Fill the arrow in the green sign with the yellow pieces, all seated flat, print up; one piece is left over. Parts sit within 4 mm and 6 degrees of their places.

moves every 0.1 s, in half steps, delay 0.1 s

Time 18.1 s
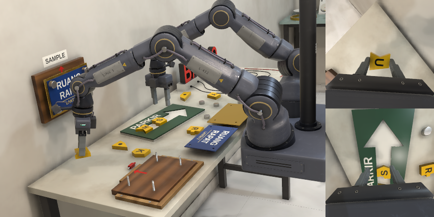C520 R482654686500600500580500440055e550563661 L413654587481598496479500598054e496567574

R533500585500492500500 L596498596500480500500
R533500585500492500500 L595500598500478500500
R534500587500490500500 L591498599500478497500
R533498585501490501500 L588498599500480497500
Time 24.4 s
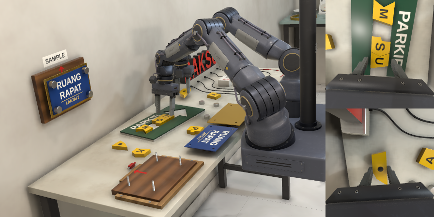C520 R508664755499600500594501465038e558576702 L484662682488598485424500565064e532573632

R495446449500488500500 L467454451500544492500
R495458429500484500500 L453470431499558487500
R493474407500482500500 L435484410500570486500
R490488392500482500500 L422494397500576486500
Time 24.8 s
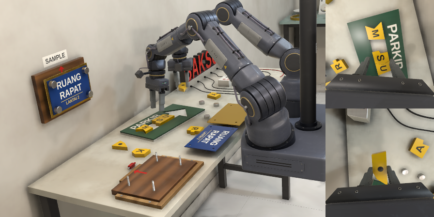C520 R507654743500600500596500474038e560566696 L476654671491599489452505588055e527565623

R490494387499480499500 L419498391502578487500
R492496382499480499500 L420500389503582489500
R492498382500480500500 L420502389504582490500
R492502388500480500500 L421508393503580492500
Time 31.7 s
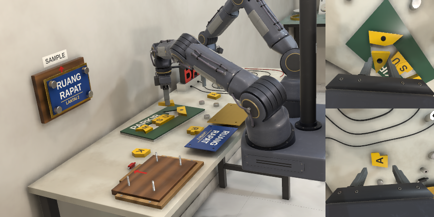C520 R542659744500600500580500440070e577551692 L489658700500600499501499400039e512585625

R508524506 L510524513501514501500
R503514500 L503514503
R501504499
L501500496501500499500
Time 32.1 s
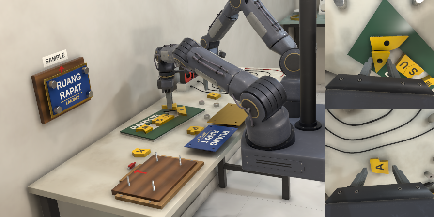C520 R543664745500600500578500437070e575554695 L491663703499600500490500400039e514589629

hold
L500496497500500500500
hold
hold
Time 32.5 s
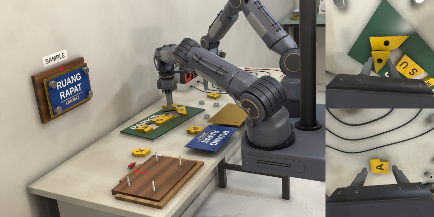C520 R543664745500600500578500437070e575554695 L491663703500600500490500400039e513589629

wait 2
R500498494 L500500494
hold
R499496496
L500496497
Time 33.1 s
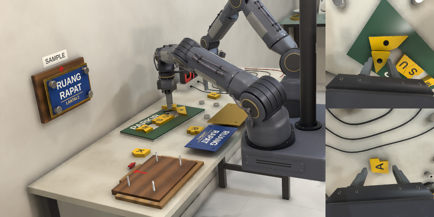C520 R543664745500600500578500437070e575554695 L491664703500600500490500400039e513589629

hold
R501500499 L500498497
R501504499 L501502499
R500508497 L501508499
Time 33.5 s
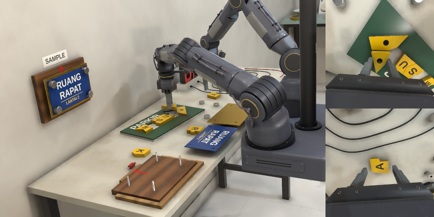C520 R543664745500600500578500437070e575554695 L491663703500600500490500400039e513589629

R500510497 L501510496
R500510497 L501510496500498500500
R501508499 L500508497
R501510499 L501510499
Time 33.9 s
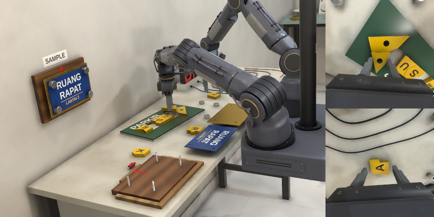C520 R543666745500600500578500437070e574555696 L491666703500600500491500400039e513590629

R501510499 L500508497
R500510497 L501508496
R500510497 L501508496
R501508496 L501506499
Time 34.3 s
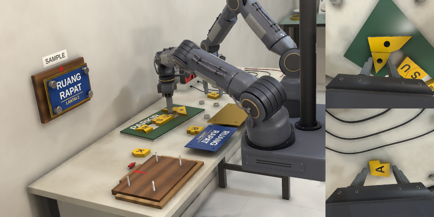C520 R543669745500600500578500437070e573556697 L491668703500600500491500400039e513591629

R503504497 L501504499
hold
hold
R499498499
L500498497
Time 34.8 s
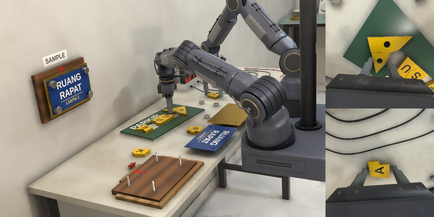C520 R543670745500600500578500437070e573557697 L491668703500600500491500400039e513592629

hold
hold
hold
R501496499500498500460 L501498499500500500511
R501498499500498500460
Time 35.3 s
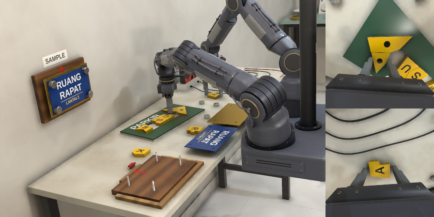C520 R543670745500600500578500437070e573557697 L491668703500600500491500400039e513591629

R500498497501500501460
hold
L501498496
R501498499500500500460
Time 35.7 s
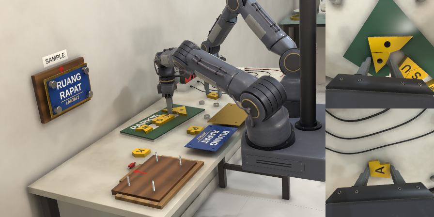C520 R543670745500600500578500438054e573556697 L491668703500600500491500400050e513592629

R501496499500500500490
R501482499500500500490 L500484497
R500464497500500500490 L500466497
R495446489 L500450489501496501500
